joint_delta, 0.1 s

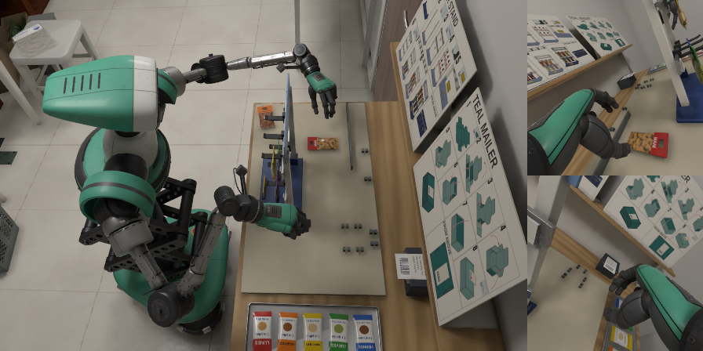R joints 59 50 -14 124 45 -96 35, 545 -256 1033, 26 0 -97, 97 0 26, 30, tips 15 24 125, 23 69 125, 7 69 125, -10 40 66, -21 39 59. L joints 65 49 -34 70 -61 67 125, 639 249 929, 15 -53 -83, -49 69 -53, 67, tips 15 -6 124, 24 -88 126, 7 -88 125, -10 -40 66, -22 -39 60. Torso joints 167. Base. Camera 573 -817 2079, -9 57 -82, 100 5 -7

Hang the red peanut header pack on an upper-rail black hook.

R500500500500500500500499t500500500m500499501r500500500l500500500 L567465455448456572467501t500500500i500500500m500501500r500500499l500500500 B500500500
